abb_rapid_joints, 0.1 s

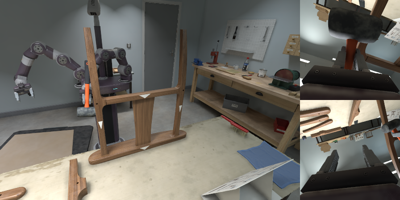R joints 90 41 4 104 -114 -79 38, 258 -550 1125, 90 24 -37, -21 97 13, 70. L joints -64 21 55 74 67 -68 -19, 451 -177 1126, 99 -7 -13, 5 99 -16, 27. Torso joints 792. Base. Camera 1449 -170 1588, -82 37 -43, 40 92 3
T_ROB_R: MoveAbsJ [90.3,41.4,3.5,103.7,-114.2,-79.2,38.4], vmax, fine, tool0;
T_ROB_R: g_MoveTo 70.2;
T_ROB_L: MoveAbsJ [-64.0,20.6,54.6,73.9,67.4,-68.4,-19.3], vmax, fine, tool0;
T_ROB_L: g_MoveTo 26.5;
Set_torso [791.7];
Set_base [0.0,0.0,0.0];

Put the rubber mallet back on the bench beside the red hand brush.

T_ROB_R: MoveAbsJ [90.3,41.4,3.5,103.7,-114.2,-79.2,38.3], vmax, fine, tool0;
T_ROB_L: MoveAbsJ [-60.6,10.9,59.3,84.6,71.4,-62.5,-11.7], vmax, fine, tool0;
T_ROB_L: g_MoveTo 0.3;
Set_base [0.0,-0.2,0.0];
